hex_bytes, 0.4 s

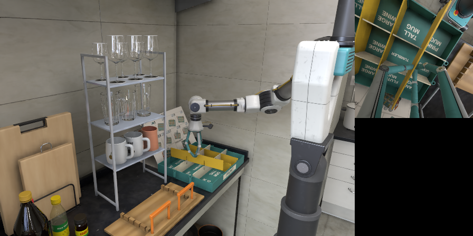R 102 638 1309, 1 100 -7, -64 -5 -77, 0, tips 0 -6 198, 5 4 198, -2 4 199. Base. Camera 746, 0 31 95, 100 -1 0

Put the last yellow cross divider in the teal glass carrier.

7E87F989B800800800A60800800800800800800800800800800800800
